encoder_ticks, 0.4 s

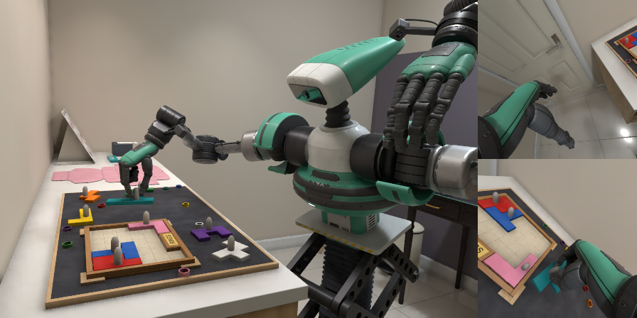R joints 64 70 -33 120 62 -86 43, 529 -300 101, 0 -1 -100, 100 -8 0, 3, tips 15 33 124, 16 59 126, 7 44 67, -9 40 59, -21 40 54. L joints 107 81 -39 116 94 -108 33, 401 348 308, 0 0 -100, -100 0 0, 96, tips 15 12 123, 21 -106 124, 4 -106 125, -13 -107 122, -28 -104 102. Torso joints 158. Base. Camera 902 573 348, -63 -76 -16, -77 63 4
2778,2847,1671,3410,2750,1069,2533,3,15,33,124,16,59,126,7,44,67,-9,40,59,-21,40,54,3269,2973,1607,3365,3114,816,2423,96,15,12,123,21,-106,124,4,-106,125,-13,-107,122,-28,-104,102,158,0,0,2048

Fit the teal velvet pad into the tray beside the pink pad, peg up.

2796,2814,1677,3332,2973,1160,2111,0,16,45,120,18,47,122,7,44,64,-10,42,56,-21,41,51,3271,2972,1608,3364,3114,814,2423,96,15,12,123,21,-106,124,4,-106,125,-13,-107,122,-28,-104,102,157,0,0,2048
